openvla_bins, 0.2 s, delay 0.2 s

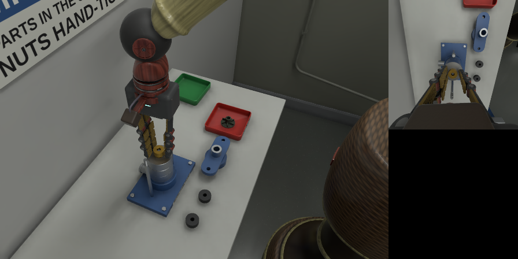R -80 40 682, -1 68 73, 94 25 -22, 31. Camera 670, 0 -68 -73

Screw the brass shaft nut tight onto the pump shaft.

128 128 128 130 64 62 61
